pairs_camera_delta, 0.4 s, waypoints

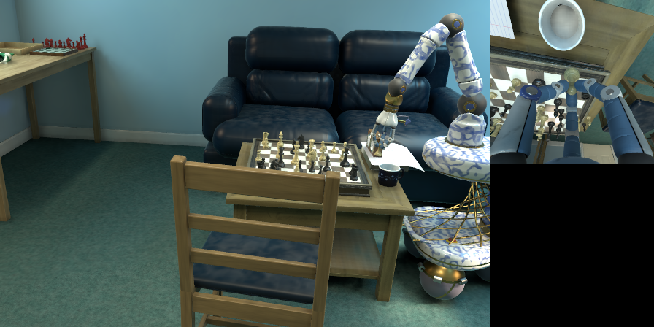R 581 -82 2019, -18 92 35, -41 25 -88, 10, tips 0 -14 146, 11 6 146, -10 5 146. Base. Camera 839, 3 -93 -36

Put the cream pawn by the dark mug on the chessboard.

position x=-91 y=-64 z=+94 rotation rx=+0.0 ry=-3.9 rz=-1.4 grip=-10 thumb thumb_x=+0 thumb_y=+6 thumb_z=-3 index index_x=-8 index_y=-5 index_z=-4 middle middle_x=+8 middle_y=-4 middle_z=-4
